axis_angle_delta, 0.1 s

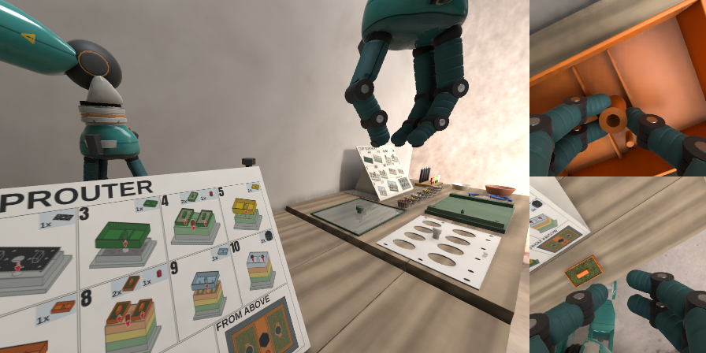R 407 -129 323, -1 0 -100, 12 -99 0, 15, tips 0 -17 146, 12 15 146, -12 15 147. L 527 305 196, 12 4 -99, 16 -99 -2, 9, tips 0 13 145, 12 -14 146, -12 -14 146. Base. Camera 201 4 313, 98 5 -20, 5 -100 0

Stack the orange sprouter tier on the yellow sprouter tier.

right position: 0.0 0.0 0.0; gripper: 1.5; thumb: 0.0 0.0 0.1; index: 0.0 0.0 0.0; middle: 0.0 0.0 0.0
left position: 0.0 0.0 0.1; rotation: 0.00 0.43 0.90 0.5; gripper: 0.0; thumb: 0.0 -2.3 -1.2; index: 0.0 2.1 -1.0; middle: 0.0 1.9 -0.8
